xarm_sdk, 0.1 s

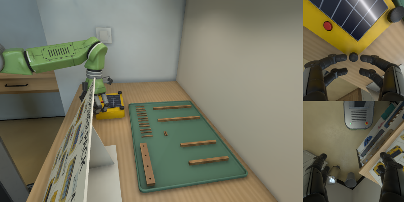R 377 -91 1058, 0 0 -100, 0 100 0, 126, tips 18 -74 147, 18 74 147, -18 74 147, -18 -74 147. L 179 449 848, 2 -15 -99, 100 8 1, 27, tips 18 22 131, 18 -22 131, -18 -21 131, -18 22 131. Base. Camera 743 175 1237, -58 65 -49, 73 68 5
right.set_servo_cartesian([377.3, -91.4, 1057.8, -180.0, -0.1, 180.0])
right.set_gripper_position(850)
right.move_thumb(18.4, -73.9, 146.7)
right.move_index(18.4, 73.7, 146.7)
right.move_middle(-18.4, 73.7, 146.7)
right.move_ring(-18.4, -73.7, 146.7)
left.set_servo_cartesian([179.1, 449.5, 848.1, 179.6, 8.8, 94.7])
left.set_gripper_position(185)
left.move_thumb(18.0, 21.6, 130.6)
left.move_index(18.4, -21.9, 130.9)
left.move_middle(-18.4, -21.4, 130.8)
left.move_ring(-18.4, 21.6, 130.6)
base.move(0.0, 0.0, 0.0)

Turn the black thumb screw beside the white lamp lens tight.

right.set_servo_cartesian([377.5, -91.2, 1057.7, -179.9, -0.1, 180.0])
right.move_ring(-18.4, -73.6, 146.7)
left.set_servo_cartesian([188.4, 452.5, 847.5, 179.9, 9.5, 123.3])
left.set_gripper_position(184)
left.move_thumb(18.0, 21.5, 130.6)
left.move_index(18.4, -21.8, 131.0)
left.move_middle(-18.4, -22.0, 130.6)
left.move_ring(-18.4, 21.9, 130.6)
base.move(0.0, 0.1, 0.0)
